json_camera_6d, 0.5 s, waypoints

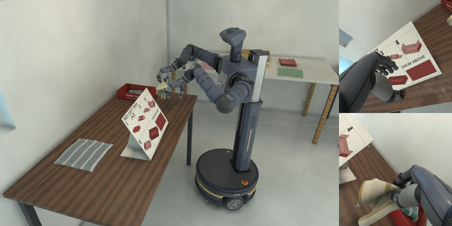R -55 -234 1776, -33 86 39, -90 -17 -39, 4, tips 17 41 122, 21 59 125, 5 60 124, -13 56 122, -28 59 109. L 31 -105 1478, -9 86 51, 99 13 -5, 52, tips 15 -13 124, 21 -80 125, 4 -80 126, -13 -81 122, -27 -83 110. Base. Camera 1703, -1 -87 -50
{"right": {"position": [-0.055, -0.234, 1.776], "rotation": [0.271, 0.479, -0.835, -0.904, -0.170, -0.391], "gripper": 0.004, "thumb": [0.017, 0.041, 0.122], "index": [0.021, 0.059, 0.125], "middle": [0.005, 0.060, 0.124], "ring": [-0.013, 0.056, 0.122], "little": [-0.028, 0.059, 0.109]}, "left": {"position": [0.031, -0.105, 1.478], "rotation": [0.108, -0.497, 0.861, 0.990, 0.134, -0.047], "gripper": 0.052, "thumb": [0.015, -0.013, 0.124], "index": [0.021, -0.080, 0.125], "middle": [0.004, -0.080, 0.126], "ring": [-0.013, -0.081, 0.122], "little": [-0.027, -0.083, 0.110]}, "base": [0.000, 0.000, 0.000]}

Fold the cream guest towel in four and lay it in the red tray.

{"right": {"position": [-0.123, -0.272, 1.851], "rotation": [0.095, 0.505, -0.858, -0.897, -0.331, -0.294], "gripper": 0.000, "thumb": [0.016, 0.048, 0.120], "index": [0.020, 0.054, 0.123], "middle": [0.005, 0.058, 0.124], "ring": [-0.013, 0.056, 0.122], "little": [-0.028, 0.059, 0.109]}, "left": {"position": [0.031, -0.106, 1.479], "rotation": [0.108, -0.496, 0.861, 0.990, 0.134, -0.047], "gripper": 0.052, "thumb": [0.015, -0.013, 0.124], "index": [0.021, -0.080, 0.125], "middle": [0.004, -0.080, 0.126], "ring": [-0.013, -0.081, 0.122], "little": [-0.027, -0.083, 0.110]}, "base": [0.000, 0.000, 0.000]}
